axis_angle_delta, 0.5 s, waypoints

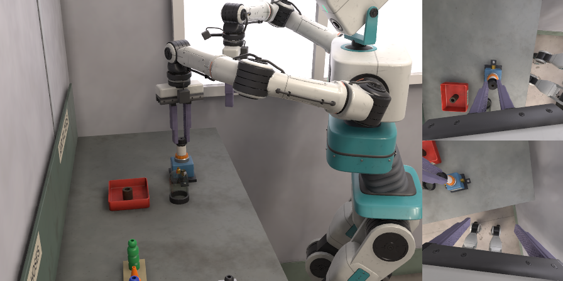R 439 -40 199, 0 0 -100, 0 -100 0, 128. L 560 159 127, 0 0 -100, -84 -54 0, 24. Camera 176 1584 748, 19 -90 -39, -98 -20 -1

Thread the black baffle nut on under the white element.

right position: 0.0 0.0 0.0
left position: 0.0 -0.1 -0.4; rotation: 0.03 0.00 -1.00 17.2; gripper: 0.0
